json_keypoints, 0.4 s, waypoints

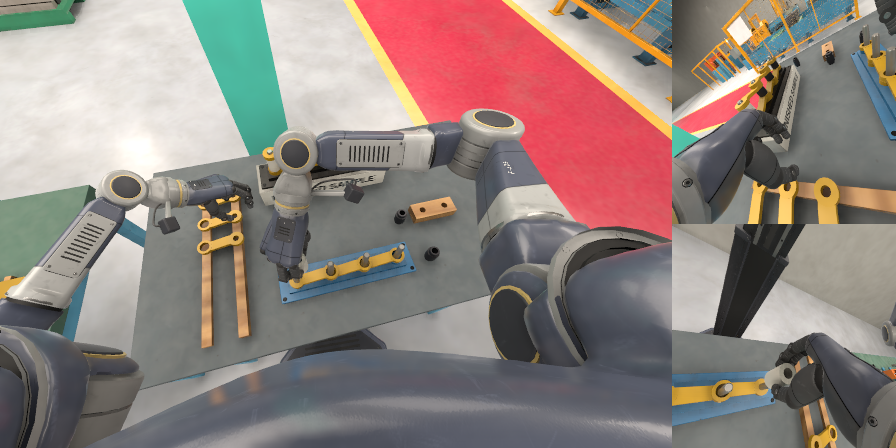R 277 41 166, 0 -1 -100, -90 44 0, 24, tips 15 26 124, 24 65 126, 6 66 125, -10 42 56, -22 41 51. L 465 189 110, 1 -22 -98, -50 84 -19, 43, tips 15 -18 124, 23 -75 125, 6 -76 125, -10 -40 66, -21 -39 60. Base. Head -9 62. Camera 97 -8 661, 46 -7 -88, -16 -99 0
{"right": {"points": [276.9, 42.0, 286.5, 296.6, 31.1, 166.5, 256.8, 50.7, 166.4], "thumb": [14.6, 25.7, 124.2], "index": [24.3, 64.5, 125.7], "middle": [6.1, 65.7, 124.9], "ring": [-10.0, 42.2, 56.0], "little": [-21.8, 41.1, 51.1]}, "left": {"points": [463.4, 215.2, 226.6, 448.8, 215.3, 103.4, 480.3, 162.3, 115.7], "thumb": [15.3, -17.7, 124.2], "index": [23.4, -75.3, 125.1], "middle": [6.1, -75.7, 124.9], "ring": [-9.9, -40.1, 65.7], "little": [-21.5, -38.8, 59.8]}, "base": [0.0, 0.0, 0.000], "head": [-0.158, 1.083]}

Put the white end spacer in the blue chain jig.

{"right": {"points": [279.4, 67.2, 268.4, 292.6, 60.6, 148.4, 265.8, 73.3, 148.4], "thumb": [15.7, 38.1, 121.5], "index": [23.0, 56.7, 123.7], "middle": [6.2, 61.3, 123.3], "ring": [-10.5, 41.7, 56.1], "little": [-21.4, 41.1, 51.0]}, "left": {"points": [527.5, 274.5, 214.3, 499.9, 256.6, 94.7, 559.2, 236.9, 100.4], "thumb": [15.5, -17.8, 124.2], "index": [23.3, -75.1, 125.1], "middle": [6.6, -76.2, 124.8], "ring": [-9.9, -40.1, 65.5], "little": [-21.4, -38.8, 59.8]}, "base": [0.1, 0.0, 0.000]}
